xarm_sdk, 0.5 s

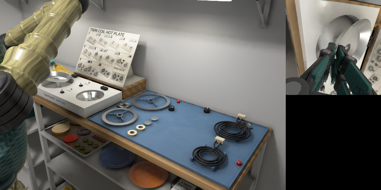R 499 377 989, 53 -15 -83, 81 -21 55, 5. Base. Camera -146 -884 1444, 71 58 -41, 63 -77 0
arm.set_servo_cartesian([499.0, 377.1, 988.7, 146.3, 0.4, 75.1])
arm.set_gripper_position(37)
base.move(0.0, 0.0, 0.0)

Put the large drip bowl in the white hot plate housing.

arm.set_servo_cartesian([500.0, 376.8, 962.8, 145.3, 0.2, 75.1])
arm.set_gripper_position(0)
base.move(0.1, 0.0, 0.0)
